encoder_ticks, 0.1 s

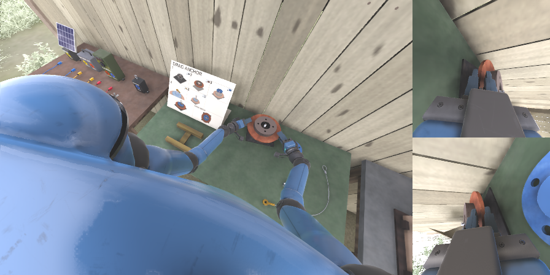R joints 13 19 54 86 -47 -30, 686 -182 63, 77 58 -26, 1 -42 -91, 18. L joints -11 15 59 89 -17 -31, 693 35 66, 85 -46 -27, -1 -52 86, 17. Torso joints 774. Base. Camera 92 30 831, 41 22 -88, 47 -88 0
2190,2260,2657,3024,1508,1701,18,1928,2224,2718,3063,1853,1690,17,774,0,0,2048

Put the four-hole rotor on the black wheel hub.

2180,2254,2668,3024,1513,1701,11,1927,2223,2721,3105,1834,1640,10,775,0,0,2048
